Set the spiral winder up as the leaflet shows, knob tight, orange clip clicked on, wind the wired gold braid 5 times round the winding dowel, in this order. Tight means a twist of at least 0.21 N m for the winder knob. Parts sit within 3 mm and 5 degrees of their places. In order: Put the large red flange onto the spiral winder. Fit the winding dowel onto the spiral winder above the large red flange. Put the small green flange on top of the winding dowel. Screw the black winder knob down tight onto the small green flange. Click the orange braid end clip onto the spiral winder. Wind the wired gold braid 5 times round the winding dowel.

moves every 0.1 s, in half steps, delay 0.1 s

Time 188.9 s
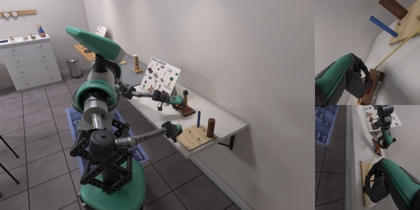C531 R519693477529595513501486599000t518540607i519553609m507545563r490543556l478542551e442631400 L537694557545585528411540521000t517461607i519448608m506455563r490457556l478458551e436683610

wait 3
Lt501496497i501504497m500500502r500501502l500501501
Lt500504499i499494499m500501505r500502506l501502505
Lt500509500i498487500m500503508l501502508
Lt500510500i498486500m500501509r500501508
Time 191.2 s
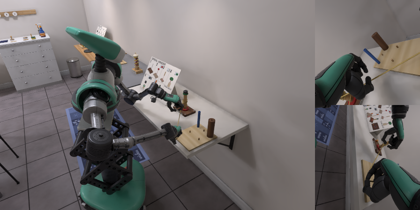C531 R518693474529595513501486599000t518540607i519553609m507545563r490543556l478542551e440629399 L526680529532595498408531522004t518467606i518439607m507456573r490460566l479461559e443685593

hold
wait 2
R499500496
R499500491
R498500490
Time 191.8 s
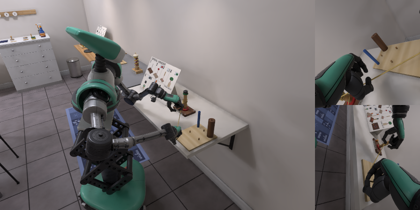C531 R518693473529595513501486599000t518540607i519553609m507545563r490543556l478542551e439629399 L526680529532595497408531522005t517468606i518439608m507457574r490460566l479461559e443685593

R496500488
R496500488 L499500498
R496500488
R499500498
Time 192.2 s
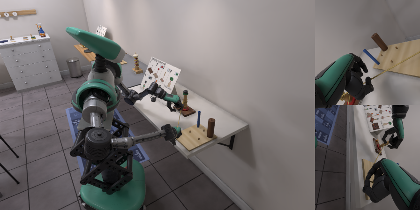C531 R518693471529595513501486599000t518541607i519554609m507545563r490543556l478542551e438628398 L526680529532595497408531522005t517468606i518439608m507457574r490460566l479461559e443685593

hold
hold
R501500497 L500498500
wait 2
L506516498
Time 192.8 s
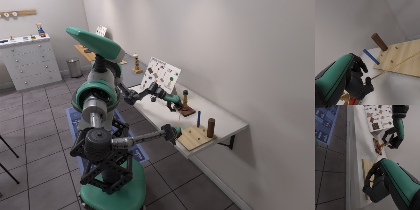C531 R518693472529595513501486599000t518541607i519554609m507545563r490543556l478542551e439628398 L526680529532595497408531522005t517468606i518439608m507457574r490460566l479461559e443685593

L514530495501502502500
L515536497
L513530498
L506518498
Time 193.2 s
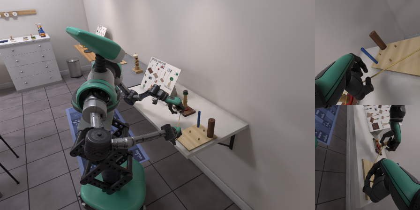C531 R518693472529595513501486599000t518541607i519554609m507545563r490543556l478542551e439628398 L529686528531595498407530523005t517468606i518439608m507457574r490460566l479461559e442686593

L502506499
hold
hold
L503506501
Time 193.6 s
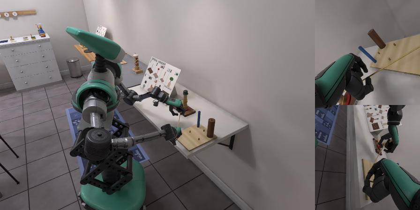C531 R518693472529595513501486599000t518541607i519554609m507545563r490543556l478542551e439628398 L529687528531595498407530523005t517468606i518439608m507457574r490460566l479461559e442686593

L504514499502500499500
L504516499
L504512499
hold
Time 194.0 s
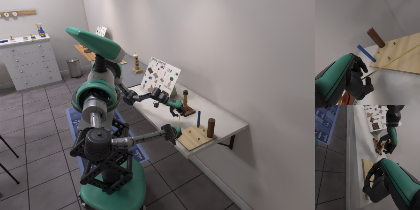C531 R518693472529595513501486599000t518541607i519554609m507545563r490543556l478542551e439628398 L530690528531595498408531523005t517468606i518439608m507457574r490460566l479461559e441686593

hold
Lt500497500i500503500
Lt500495500i500505500
hold
Li500505500
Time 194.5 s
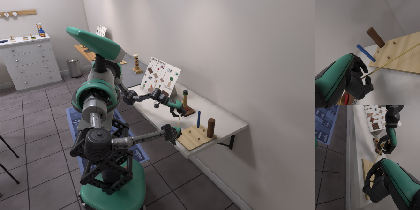C531 R518693472529595513501486599000t518541607i519554609m507545563r490543556l478542551e439628398 L530691528531595498408531523000t517464606i518442608m507457574r490460566l479461559e441686593

Li501505500
Lt500499500i501505500
Lt500498500i501505499
Lt500496500i500505499
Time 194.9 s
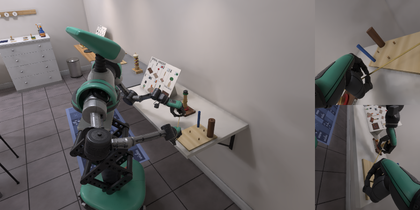C531 R518693472529595513501486599000t518541607i519554609m507545563r490543556l478542551e439628398 L530691528531595498408531523000t517463607i519447608m507457574r490460566l479461559e441686594

Li500505498
Lt500495499i501505498
Lt501497497i501504497m500500499
Lt501494496i502507495m500500497r500500497l500500498
Lt501491494i502509493
L498498494i501509494m500500497r500500497l501500497
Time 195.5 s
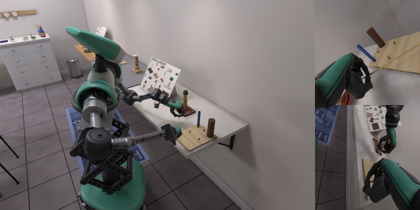C531 R518693472529595513501486599000t518541607i519554609m507545563r490543556l478542551e439628398 L530690528531595498408531523000t518461607i520448608m507457572r490460564l479461558e441686594

L496496491m500500497r500500497
Lm500500497r500500497l501499498
Lm500500497r500500497l501500498
Lm500500497r500500497l500500498
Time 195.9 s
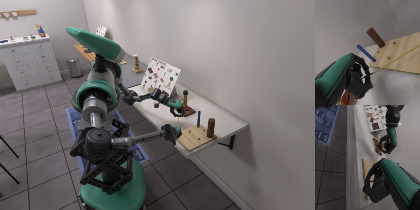C531 R518693472529595512501487599000t518541607i519554609m507545563r490543556l478542551e439628398 L530690528531595498408531523000t518461607i521448608m507457568r490460560l479460555e441686593

Lm500500497l500500498
R500498500 L501496494m500500497r500499497l500500498
R502494503498500501500 L522490492m500500497l500499498e526488499
R505486511498502501500 L544482494501500502500m500499498e554470504
R511478526 L570474500505500504500m500499498r499499499l500499499e573456500
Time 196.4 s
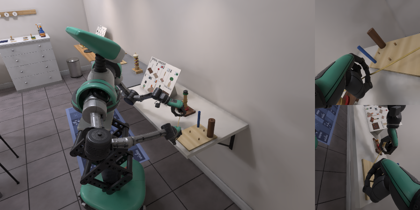C531 R518692473529595512502487599000t518541607i519553609m507545563r490543556l478542551e439628399 L534688527531595499407530523000t518461607i521449608m507456564r490459557l479459552e446684593

R516472545502502499500 L586468508508500504500m500499499l500499499e584440502
R522470563502504499500 L592464521511500505500m500499499r499499499e581436505
R525466575502504499500 L593462536511500505500r500499499e572428513
R530464586503504498500 L588464546509500503500r500498499e560434512
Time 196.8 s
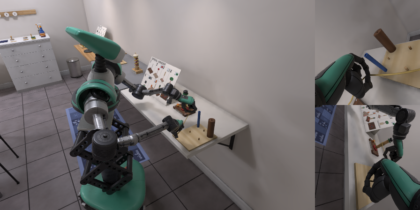C531 R523686484529595512504487599000t518541607i519553609m507545563r490543556l478542551e447633402 L553682531527596506406525525000t518461606i521449608m507455563r490458556l478459551e463671594

R538462590503504498500 L583464560509500503500
R540462594503504498500 L572468569509500503500
R543458594502504499500 L565466577509500503500
R542458595502504499500 L554470585511500505500
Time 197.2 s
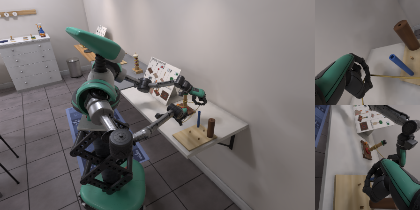C531 R532678504530594513507485599000t518541607i519553609m507545563r490543556l478542551e462638411 L569675545524596513406520526000t518461606i521449608m507455563r490457556l478458551e471660595

R538458593502504499500 L541472591511498505500
R533458589503504498500e563496563 L524474598509498503500
R528456586502504496500 L512476601511500502500
R519454580502504496500 L495480601512500504500
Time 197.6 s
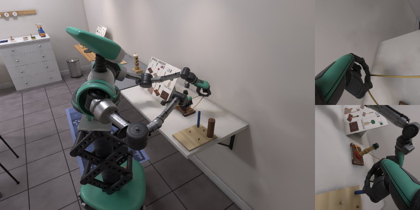C531 R539669522531594513509484598000t518541607i519553609m507545563r490543556l478542551e476638425 L576670565521596520405515527000t518461606i521449608m507455563r490457556l478458551e473654602

R514454573502504496500 L481482599512498504500
R507456563502504496500 L463486594511498505500e468496563
R504456555502504496500 L448488590511500505500
R497458546502504499500 L433492578511500505500
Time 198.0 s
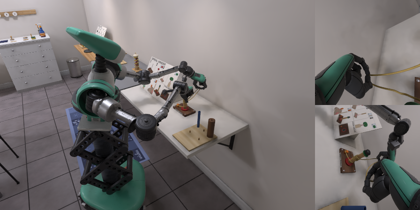C531 R542660536534593513511482598000t518541607i519553609m507545563r490543556l478542551e484636435 L569667585519594528405511528000t518461606i521449608m507455563r490457556l478458551e467653615

R493460536502504499500 L421496565511498505500
R488464525 L409500548511498505500
R485468513502502496500 L402502531509498503500
R480472499 L398506510508498504500
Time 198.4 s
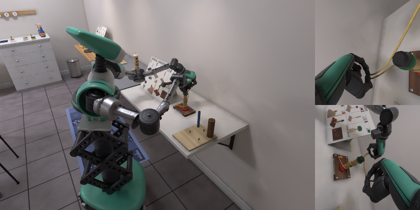C531 R540653542535593513513482597000t518541607i519553609m507545563r490543556l478542551e486633439 L551666597517592535404507528000t518461607i521449608m507455563r490457556l478458551e454656628

R479478488 L398510490506498505500
R479488473 L402516468506498505500
R479496459 L410518451505496504500
R479502444e471496447 L424522433
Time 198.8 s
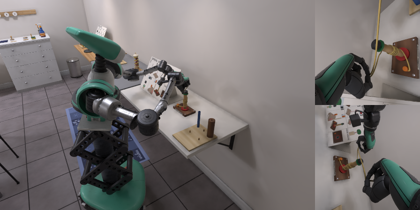C531 R536650537536593513514481597000t518541607i519553609m507545563r490543556l478542551e484633434 L531669592514591539404504526000t518461607i521449608m507455563r490457556l478458551e444658634

R479504432 L440526420502496503500
R481508420498498501500 L462530410
R484514414 L481532406499498503500
R489522410499496503500 L505532409498496501500
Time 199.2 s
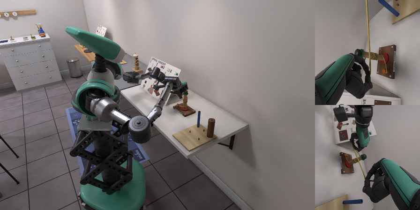C531 R531652522535593513513481597000t518541607i519553609m507545563r490543556l478542551e474632421 L521675575513591541403502525000t518461607i521449608m507455563r490457556l478458551e448664626

R492528411499494503500 L525532412496496501500e550520436
R493536420 L546532422494496499500
R497546432497496502500 L563528437496496498500
R500562454498494504500 L575524458495494496500
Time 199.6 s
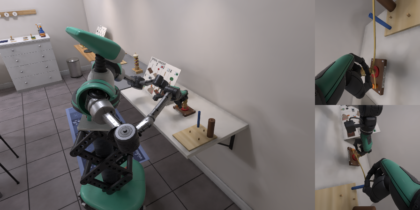C531 R529659505534593514510482598000t518541607i519553609m507545563r490543556l478542551e462633410 L530681558511591539402503521000t518461607i521449608m507455563r490457556l478458551e458667612

R505574475498492504500 L582522475492494496500
R509588503498492504500e504522509 L584520498491494494500e518502463
R513596525498492504500e520530522 L580516517493492493500
R517594542497494502500e531538534 L566512535493492493500
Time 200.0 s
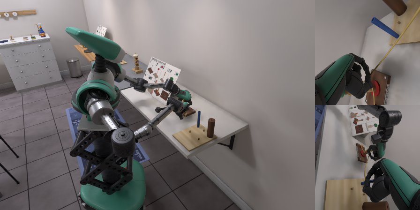C531 R531677504530594515505483598000t518541607i519553609m507545563r490543556l478542551e462638411 L546686556512593535401506515000t518461607i521449608m507455563r490457556l478458551e463667604

R519588548498494501500e533540540 L550508541493492493500
R514570544498496501500 L532506539493492493500
R507550534 L518504529495494493500
R501526519500498500500 L507502517
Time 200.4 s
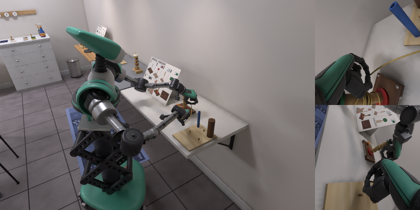C531 R534692513529595514502485599000t518541607i519553609m507545563r490543556l478542551e468645419 L554687563513594532401511510000t518461607i521449608m507455563r490457556l478458551e462666606

R502508506
hold
hold
hold
L504502499
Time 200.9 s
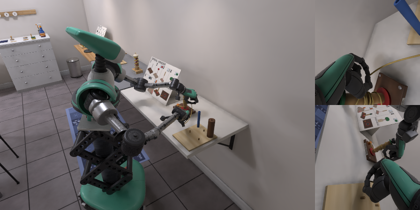C531 R534693514529595515501484599000t518541607i519553609m507545563r490543556l478542551e468646419 L554687564514594532401512510000t518461607i521449608m507455563r490457556l478458551e462666606

L508502497
L509502496
L509502496
L509504496
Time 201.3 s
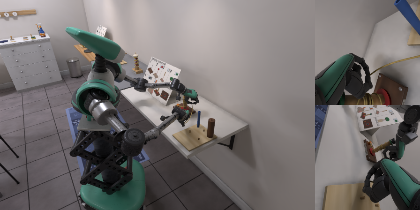C531 R534693514529595515501484599000t518541607i519553609m507545563r490543556l478542551e468646419 L556688563514594532401512509000t518462607i521449608m507455563r490457556l478458551e463666605

L511504495
L511504495
L498500501
hold
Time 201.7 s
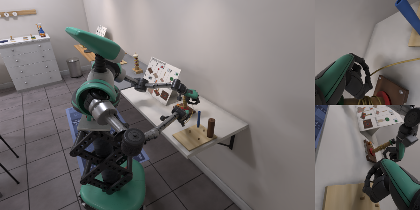C531 R534693514529595515501484599000t518541607i519553609m507545563r490543556l478542551e468646420 L557688563514594532401512509000t517463607i521450608m507455563r490457556l478458551e463666604

hold
hold
hold
hold
R499504498 L502500499t501491495i499507495m500500501
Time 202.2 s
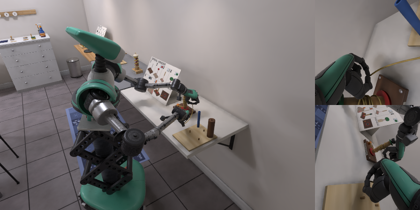C531 R534693514529595515501484599000t518541607i519553609m507545563r490543556l478542551e468646419 L556688563514594532401512510000t517463607i521450608m507455563r490457556l478458551e463666605

R496506498 L504500499t501496497i499501497m500501504r500502504l501501502
R495510496 Lt500502499i497493499m500501506r500504505l501502506
R495514496 L506498498t500504499i495489500m500502508r500502509l501502507
R495516496 L506498498t500505500i496488501m500501508r500501506
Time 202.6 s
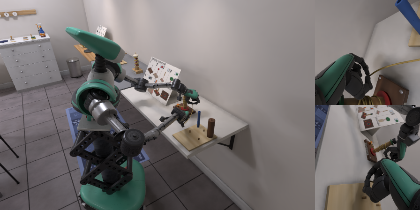C531 R533695513529595515501484599000t518541607i519553609m507545563r490543556l478542551e468646419 L557688563514594532401512510000t517465606i520444607m507456569r490460561l479461556e463666604

R495514496t501511493 L503494498t500504500i498494501r500500504l500500504
R496508498t500507495i502492494m500500502r500499502l500499501 L498478494t500503501r500500502l500500502
R497504499t499498498i500502497m500499507r500499504l501499503 L494458487t501505500i500497500
Rt499491500i499508498m500500508r500496507l501498507 L479444483497504499500t500509500i499492500
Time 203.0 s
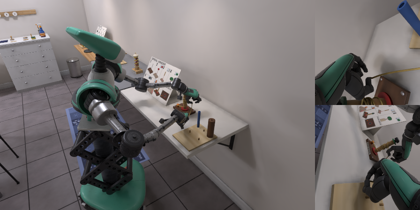C531 R533697513529595515501484599000t519540606i519554608m507544565r490542558l478541552e467647419 L557683562514594532401512509008t517470606i518437608m507457574r490460566l479461560e465665603

R499498498t499490501i498510499m499501507r500498508l500499505 L461440483496508498500t499512501i498487500
R492478496t500492501m500500502 L441436485494514499500t497514504i497484504
R486454490t500497500i500503501m500500502l500500502 L429430486492516498500t497515512i498483513
R481438484501502502500t499494500i499506500m500500502 L427428485492518498500t498512513i499487513
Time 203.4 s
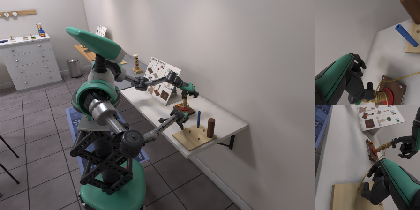C531 R531693512529595515501484599008t518531606i518563607m506544571r490540565l478540557e466645417 L546670558518595526403514518033t515486611i515419613m507457574r490460566l479461560e463664607

R479432473502506503500t499489500i499511500r500500501 L427428485492520498500
R475424461506512505500t498486502i498515501m500499502l500500501 L429434486489526498500t499503504e486494529
R474418448510516508500t497483509i498517510 L433438488486530497500t500500501
R472416442512518511500t497485514i498515514 L434438489483532497500t501501501
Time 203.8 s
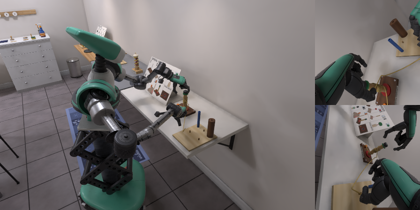C531 R526678504527595517510480598029t516517609i516578611m506544574r490540566l478540559e459638409 L532656555524596515407518533044t514493621i515412622m507457574r490460566l479461560e460664613

R473420443512518511500l501499501 L436438488485532496500
R478434454508516509500t500495506 L447450490488528496500
R484452467505512507500t499499501 L461464493492520498500
R493474483503506505500t500499501 L479482498496510501500
